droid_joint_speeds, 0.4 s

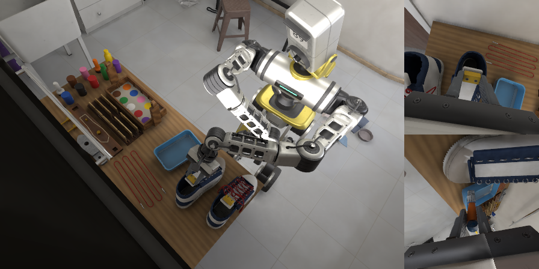R joints 112 -4 -120 110 94 -100 26, 358 -86 920, 31 -65 -69, 90 -2 43, 21. L joints 98 -5 -98 63 77 -74 65, 564 -93 962, 45 -5 -89, -12 -99 0, 35. Torso joints 372. Base. Camera 820 93 1859, -41 -27 -87, -62 78 5

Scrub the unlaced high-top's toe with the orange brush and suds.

[0.10, 0.41, 0.21, 0.22, 0.23, 0.27, 0.87, 1.00, 0.00, 0.00, 0.00, 0.00, 0.00, 0.00, 0.01, 1.00, 0.002, 0.000, 0.000, 0.000]
